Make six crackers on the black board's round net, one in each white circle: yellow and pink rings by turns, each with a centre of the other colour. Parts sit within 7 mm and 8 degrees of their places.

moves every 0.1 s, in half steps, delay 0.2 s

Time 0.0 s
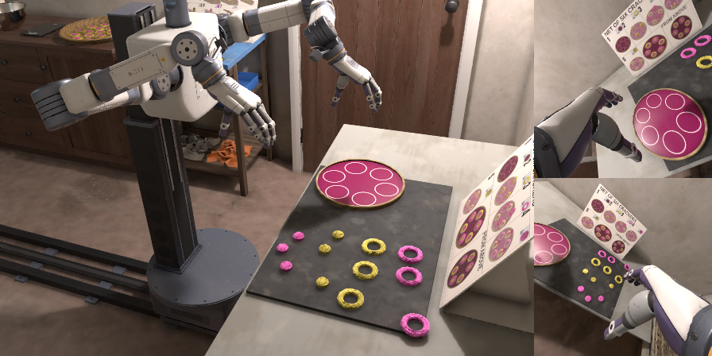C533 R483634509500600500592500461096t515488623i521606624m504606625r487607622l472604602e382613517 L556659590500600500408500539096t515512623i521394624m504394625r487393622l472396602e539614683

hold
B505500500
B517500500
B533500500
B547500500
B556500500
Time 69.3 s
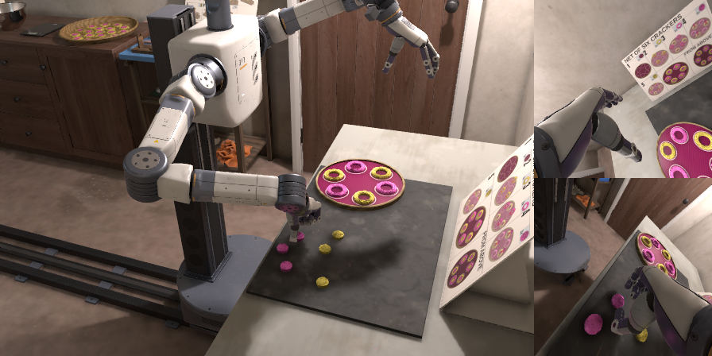C533 R511712517500600500531500595025t516519606i516575608m506543574r490540566l479539560e427650498 L588630576500600500408500539096t515512623i521394624m504394625r487393622l472396602e567601668

hold
hold
R501508502
R501516502
R501520502
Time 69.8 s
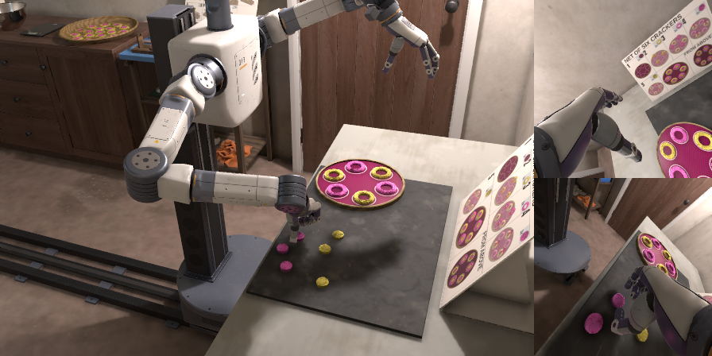C533 R511712517500600500531500595025t516519606i516575608m506543574r490540566l479539560e427650498 L588630576500600500408500539096t515512623i521394624m504394625r487393622l472396602e567601668

R500518500
R500514500
R500508500t501505500i501494500
R500502500500502500500t501507501i501498500
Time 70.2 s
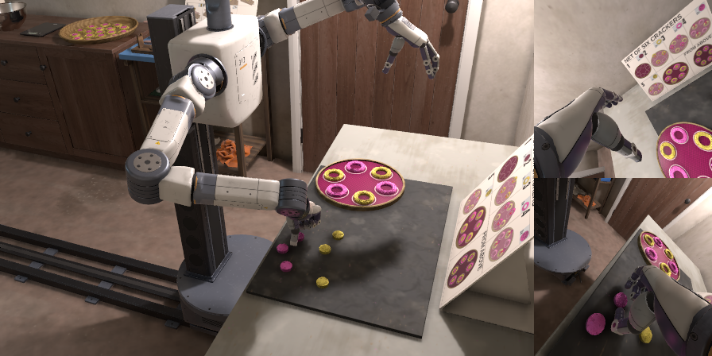C533 R511715518500600500530500595025t516519606i516575608m506543574r490540566l479539560e428652498 L588630576500600500408500539096t515512623i521394624m504394625r487393622l472396602e567601668

R500500500500504500500t500503500i500497499m501500498r500501498l500500499
R500500500500504500500t501506500i501495500m501500500r500500499l500499500
Rt501506499
Rt500501500i500495501r500500501
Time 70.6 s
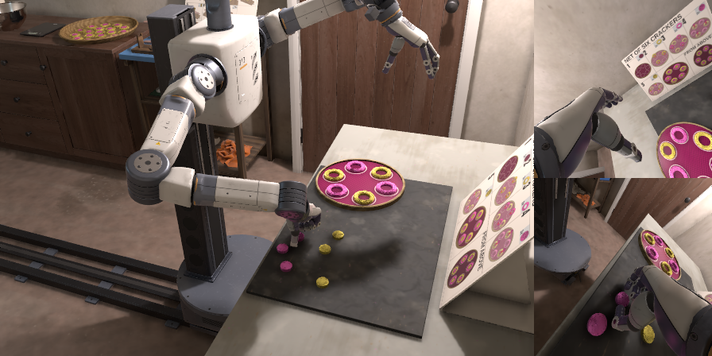C533 R511716518500600500532500595018t517524607i517571607m506543573r490540565l479539559e427651498 L588630576500600500408500539096t515512623i521394624m504394625r487393622l472396602e567601668

Rt500496500i500499500
Rt500499499i500497499m500500499r500500499l500501499
Rt500504498i501495498m500500497r500500497l501500497
Rl501500497
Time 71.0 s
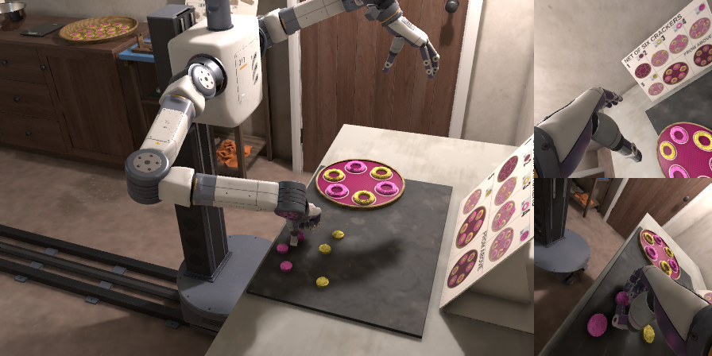C533 R511716518500600500533500595015t517525607i517567608m507543574r490540566l479538560e427651498 L588630576500600500408500539096t515512623i521394624m504394625r487393622l472396602e567601668

Ri501495498m500500497r500500497l501501497
Rm500500497r500500497l501500497
R500496500m500500497r500500497l500500498
R500490500m500500497r500500497l500500498
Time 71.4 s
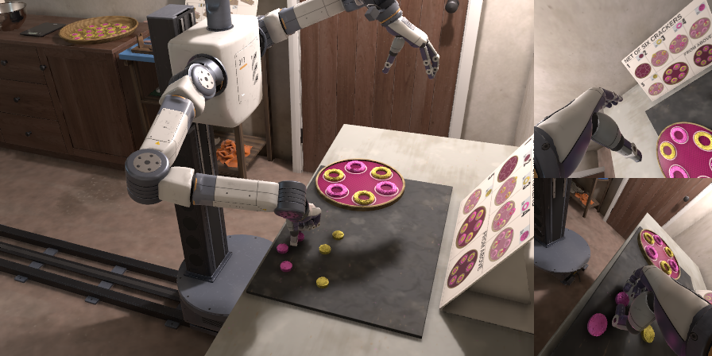C533 R511716518500600500533500595014t517526607i518566608m507543570r490540562l479539556e427651498 L588630576500600500408500539096t515512623i521394624m504394625r487393622l472396602e567601668

R505480504500502500500
R510470510500506500500t500504498m500500497r500501497l500501498
R524464526500510500500
R539464542500514500500m500500497l500501498
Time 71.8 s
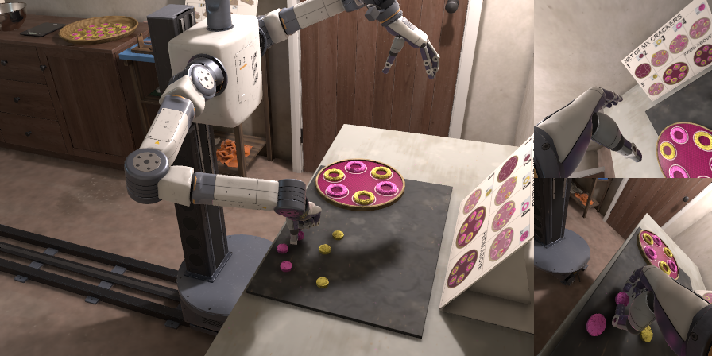C533 R511713518500600500533500594014t517526607i518566608m507543567r490540559l479539554e427650498 L588630576500600500408500539096t515512623i521394624m504394625r487393622l472396602e567601668

R558470559500514500500m500501498r499501499
R573474574500516500500e559536499
R580480582500516500500
R584482586500516500500m500501499r500501499l500501499
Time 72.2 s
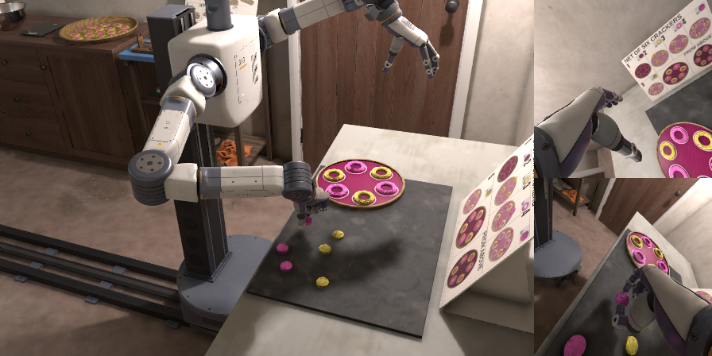C533 R520707527500600500542500591014t517526607i518566608m507544564r490541557l478541551e434655498 L588630576500600500408500539096t515512623i521394624m504394625r487393622l472396602e566601668

R583486587500514500500
R583490587500514500500
R583494587502516499500
R584496586501516497500
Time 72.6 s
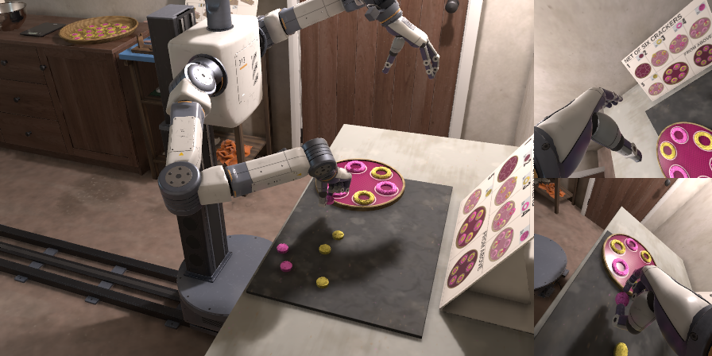C533 R537703544499600500551501586014t517526607i518566608m507545563r490542556l478542551e452664500 L588630576500600500408500539096t515512623i521394624m504394625r487393622l472396602e566601668

R583500587499516498500
R583502587499516498500
R583506587500516500500
R583508584500516500500
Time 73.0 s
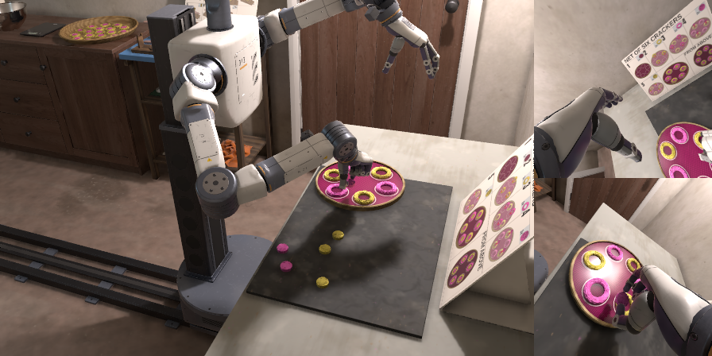C533 R553703562499600500560501580015t517526607i518566608m507545563r490542556l478542551e472671508 L588630576500600500408500539096t515512623i521394624m504394625r487393622l472396602e566601668

R578510578499516498500e582512553
R567514568499516498500e567508547
R553516555501514497500
R537516539501512497500
